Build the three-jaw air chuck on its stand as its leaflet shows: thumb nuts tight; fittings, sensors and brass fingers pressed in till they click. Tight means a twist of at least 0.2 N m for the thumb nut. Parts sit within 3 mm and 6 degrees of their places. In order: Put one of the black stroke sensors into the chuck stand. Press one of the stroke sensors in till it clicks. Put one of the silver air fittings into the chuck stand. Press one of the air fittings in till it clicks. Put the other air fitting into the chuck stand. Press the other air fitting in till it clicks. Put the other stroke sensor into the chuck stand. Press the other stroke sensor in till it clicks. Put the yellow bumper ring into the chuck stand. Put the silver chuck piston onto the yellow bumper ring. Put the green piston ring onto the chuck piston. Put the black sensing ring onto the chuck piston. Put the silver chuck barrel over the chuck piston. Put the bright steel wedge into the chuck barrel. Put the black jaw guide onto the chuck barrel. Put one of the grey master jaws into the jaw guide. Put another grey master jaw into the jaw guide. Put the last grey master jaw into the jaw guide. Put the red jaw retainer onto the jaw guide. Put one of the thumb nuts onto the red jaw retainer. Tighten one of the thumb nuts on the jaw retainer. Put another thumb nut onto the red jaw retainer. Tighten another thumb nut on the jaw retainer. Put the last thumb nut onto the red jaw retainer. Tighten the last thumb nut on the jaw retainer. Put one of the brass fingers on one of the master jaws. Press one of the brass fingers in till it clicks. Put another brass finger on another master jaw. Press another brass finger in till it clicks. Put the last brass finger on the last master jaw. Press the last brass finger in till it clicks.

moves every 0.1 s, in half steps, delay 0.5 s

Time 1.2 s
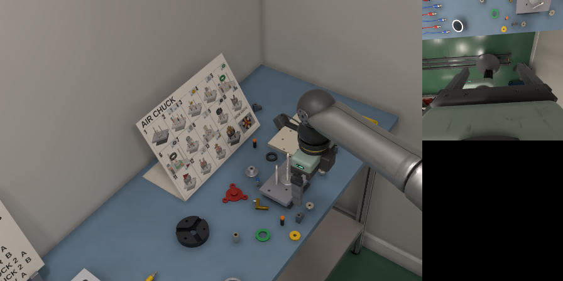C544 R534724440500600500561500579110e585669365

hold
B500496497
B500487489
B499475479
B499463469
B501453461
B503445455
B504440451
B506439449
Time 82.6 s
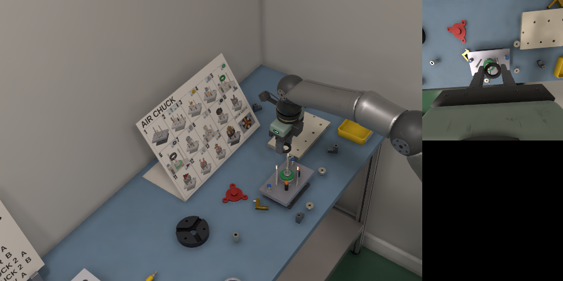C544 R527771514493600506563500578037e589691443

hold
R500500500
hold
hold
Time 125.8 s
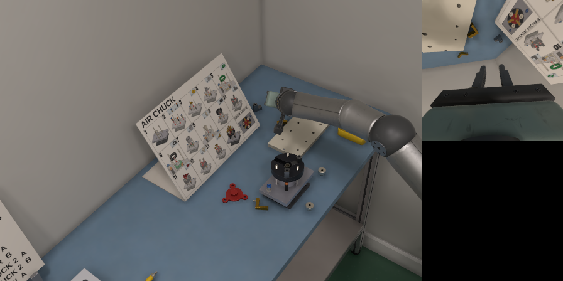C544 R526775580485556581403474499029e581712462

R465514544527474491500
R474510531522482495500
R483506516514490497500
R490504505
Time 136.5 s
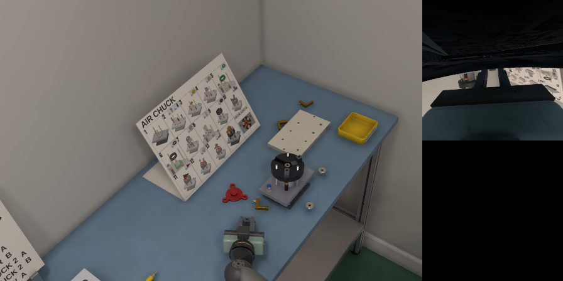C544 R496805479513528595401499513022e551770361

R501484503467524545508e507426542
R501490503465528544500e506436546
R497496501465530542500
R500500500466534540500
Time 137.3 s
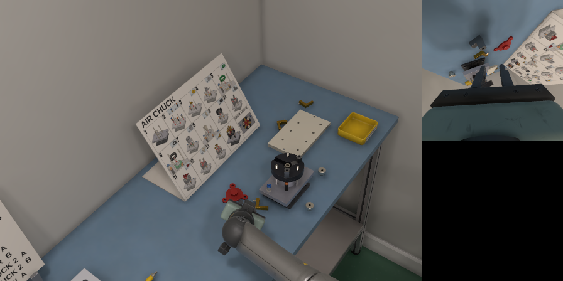C544 R496791480510566574420461545030e554739374

R501506498462542523500e498488560
R499508497463544522500
R499512497463546517500
R498516499461546513500
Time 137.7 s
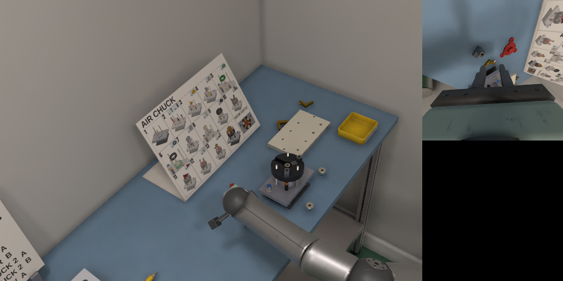C544 R496791480507585551449459576030e555731387

R501520498466540509500
R501524498477528507500
R499522497486516503500
hold
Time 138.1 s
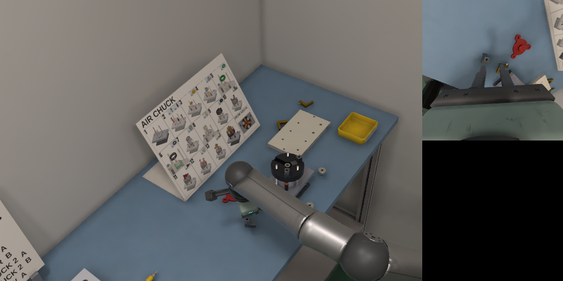C544 R496793479503597523485477596030e554729400

hold
hold
R500518500
R500534500e490516494
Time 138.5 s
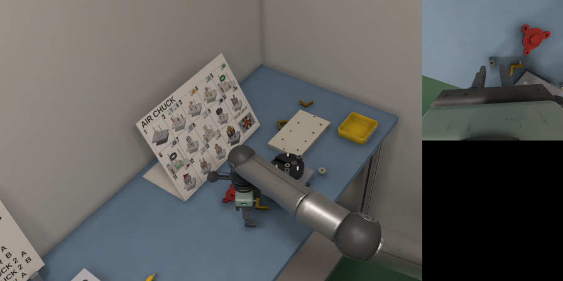C544 R496798479500600501512499599030e554730410

R500540500
R500538500
R500526500500498500500
R500514500
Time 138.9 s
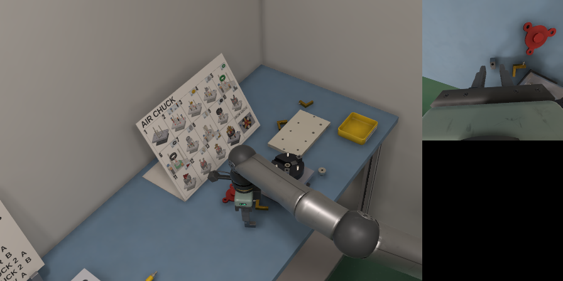C544 R496799479500600500513500599030e553731410

hold
hold
R500500500500500500476
hold
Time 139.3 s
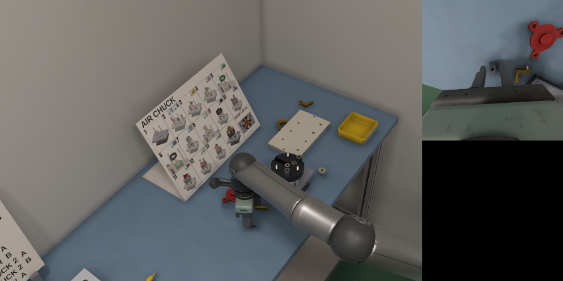C544 R496807479500600500513500599030e552734409

hold
hold
R500496500
R500480500
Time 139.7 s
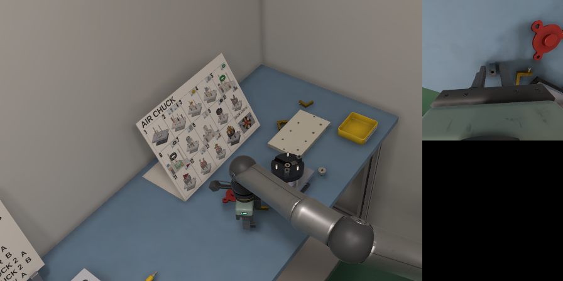C544 R496808479500600500513500599030e551734409

R502458504500502500500
R507432511500506500500
R514414523500508500500e515476514
R523410535500514500500e517478522
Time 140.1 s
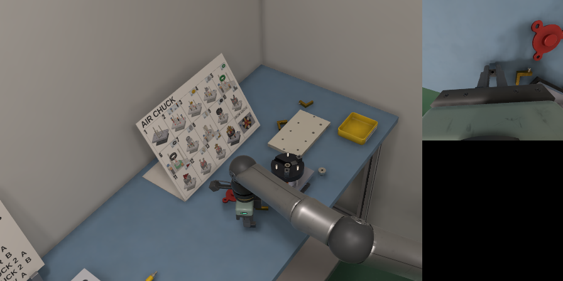C544 R496808479500600500513500599014e552734409

R533420546500520500500e518478532
R541432559500526500500e517484541
R547444569500528500500e516490550
R550454576500530500500e516494554
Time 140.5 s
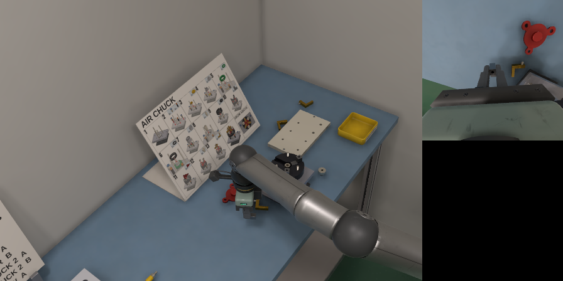C544 R498794481500600500516500599014e554730411

R551458577500532500500e516498557
R552464575500532500500e517502560
R549472573500530500500e518506558
R538496557500526500500
